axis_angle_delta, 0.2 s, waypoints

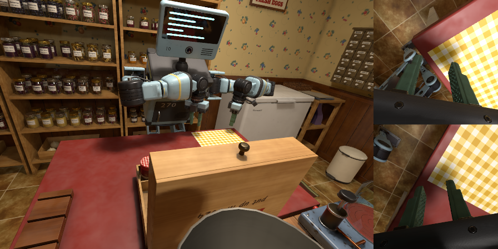R 350 31 63, 1 6 -100, 71 70 5, 31. L 349 261 50, 1 -5 -100, 71 -70 4, 40. Base. Camera 1107 -329 468, -82 34 -45, 33 94 11

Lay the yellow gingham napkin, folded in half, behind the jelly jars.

right position: 0.0 -0.1 -1.1; rotation: 0.40 -0.92 0.00 0.5
left position: 0.2 -0.2 -2.0; rotation: 0.73 -0.68 0.02 0.7
base: 0.0 0.0 0.0
